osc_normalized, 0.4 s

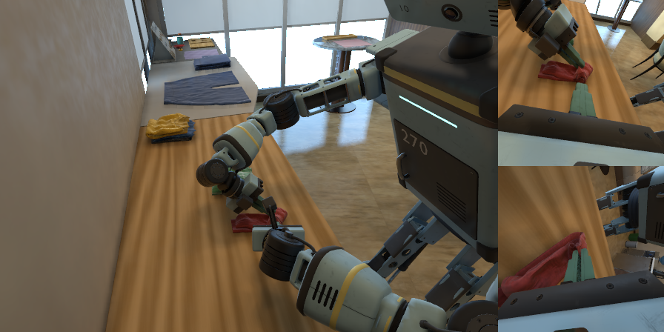R 453 -146 844, -73 17 -66, -64 17 75, 3. L 474 -31 892, -22 -84 -50, -97 26 -1, 0. Base. Camera 652 506 1445, -18 -82 -55, -97 24 -4

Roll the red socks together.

[0.040, -0.018, -0.033, 0.021, 0.038, 0.093, 0.98, 0.000, 0.000, 0.000, 0.000, 0.000, 0.000, 0.94, 0.000, 0.000, 0.000]
